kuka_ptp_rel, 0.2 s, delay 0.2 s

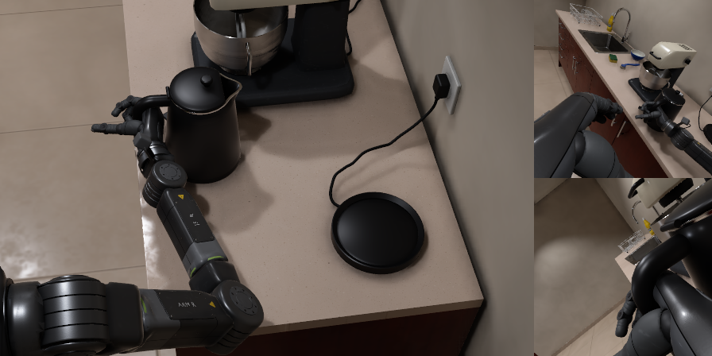R joints 18 44 -24 91 -21 -6 144, 604 -289 132, 66 73 -16, 75 -63 18, 29, tips 15 -12 123, 19 31 103, 6 33 72, -8 26 73, -16 26 79. L joints 66 33 -29 121 80 -81 78, 389 24 384, -21 -77 -60, -97 24 2, 96, tips 15 12 123, 21 -106 124, 4 -106 125, -13 -107 122, -28 -104 102. Torso joints 387. Camera -610 -364 1445, 60 -12 -79, -15 -99 3

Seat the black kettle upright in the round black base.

R: PTP_REL {A1 0.50, A2 0.41, A3 -0.14, A4 0.16, A5 -0.57, A6 0.33, A7 -0.63}
R: GRIP(29.8)
R: SET_index({index_x 0.0, index_y -0.6, index_z -3.7})
R: SET_middle({middle_x -0.5, middle_y 1.0, middle_z -1.2})
R: SET_ring({ring_x -0.1, ring_y 0.7, ring_z -1.1})
R: SET_little({little_x 0.8, little_y 0.2, little_z -1.8})
L: PTP_REL {A1 -0.04, A2 0.07, A3 0.07, A4 0.10, A5 0.06, A6 0.00, A7 0.02}
